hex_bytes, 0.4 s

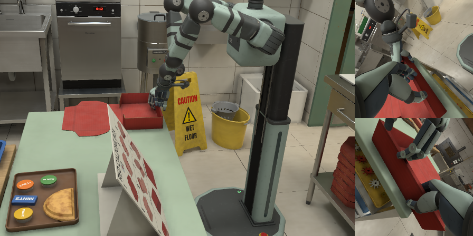R -56 799 1739, -2 100 -1, -90 -2 -43, 3, tips 14 35 103, 19 52 105, 3 49 104, -11 46 102. L -26 741 1623, -3 99 -14, 23 -13 -96, 43, tips 12 -11 104, 18 -67 105, 3 -67 105, -10 -68 102. Base. Camera 1674, 2 44 90, 100 -5 0

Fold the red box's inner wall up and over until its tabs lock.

7F580C7FF7F87FC80BF5980D6CF89781F8ED85D7FA8788337FD82880C80080080080080080053680080080080080080080E7FE7FC800800800800800800
